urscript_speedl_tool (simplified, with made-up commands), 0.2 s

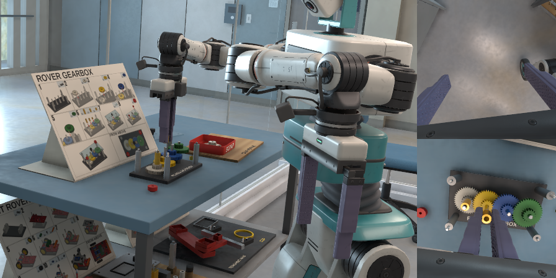R -87 397 1637, 0 100 0, 41 0 91, 15. L 211 357 911, 0 100 0, -26 0 96, 128. Base. Camera 1351, 2 23 97, 100 -8 0

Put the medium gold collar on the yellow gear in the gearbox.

right: speedl(in_tool([0.002, -0.003, 0.035, 0.00, 0.00, 0.00]), a=5)
right: rq_move(255)
left: speedl(in_tool([0.000, 0.000, 0.000, 0.00, 0.00, 0.00]), a=5)
left: rq_move(0)
set_base([0.000, 0.000, 0.00])
